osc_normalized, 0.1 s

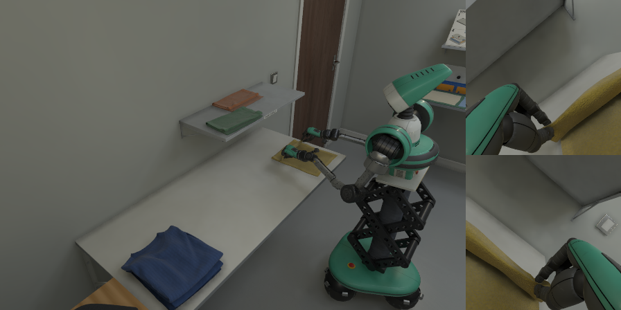R 646 -141 58, 63 7 -77, 77 10 63, 0, tips 12 33 124, 17 48 125, 6 45 63, -10 43 56, -22 42 51. L 633 116 60, 64 -7 -77, -76 8 -64, 0, tips 16 -36 124, 17 -50 125, 6 -45 63, -10 -43 56, -22 -42 51. Base. Camera -263 1669 1170, 55 -65 -53, -77 -64 -2

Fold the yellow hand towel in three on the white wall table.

[-0.029, 0.000, -0.023, 0.003, 0.008, -0.007, 1.00, 0.000, 0.000, 0.000, 0.000, 0.000, 0.000, 0.000, 0.000, 0.000, 0.000, 0.000, 0.000, 0.000, 0.000, 0.000, -0.032, -0.001, -0.019, 0.000, 0.006, 0.005, 0.99, 0.000, 0.000, 0.000, 0.000, 0.000, 0.000, 0.000, 0.000, 0.000, 0.000, 0.000, 0.000, 0.000, 0.000, 0.000, 0.000, 0.000, 0.000]
